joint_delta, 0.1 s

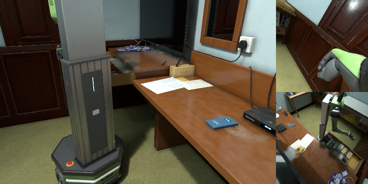R joints 9 -6 89 -48 -7, 577 -102 812, 22 3 -98, 97 9 22, 6, tips 15 36 125, 24 57 125, 6 57 126, -10 40 66. Torso joints 758. Base. Camera -1155 524 1226, 69 -61 -39, -67 -75 0

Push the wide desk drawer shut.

R503500496501500500i500499501m500499500r500500500 B494500478
